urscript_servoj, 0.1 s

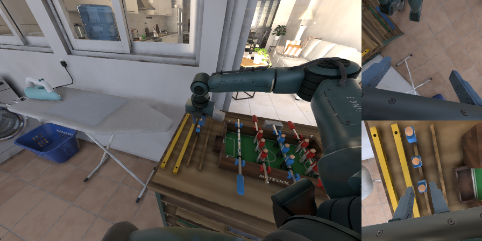R joints 106 50 -113 99 84 -77 -91, 516 -289 105, 19 -16 -97, -64 -76 0, 30. L joints 3 135 40 116 149 -97 46, 266 232 394, 0 0 -100, 0 100 0, 110. Torso joints 401. Base. Head -22 38. Camera 109 -32 482, 73 -30 -61, -37 -93 0
servoj([1.8460, 0.8660, -1.9742, 1.7218, 1.4639, -1.3484, -1.5815]) # right
rq_move(186) # right
servoj([0.0457, 2.3609, 0.6972, 2.0219, 2.6014, -1.6994, 0.8094]) # left
rq_move(0) # left
set_torso([0.401])
set_base([0.000, 0.000, 0.0000])
set_head([-0.3841, 0.6609])

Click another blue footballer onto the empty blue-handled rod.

servoj([1.8006, 0.8614, -1.9845, 1.7181, 1.4268, -1.3093, -1.5632]) # right
set_base([0.000, 0.000, -0.0002])
set_head([-0.3817, 0.6607])
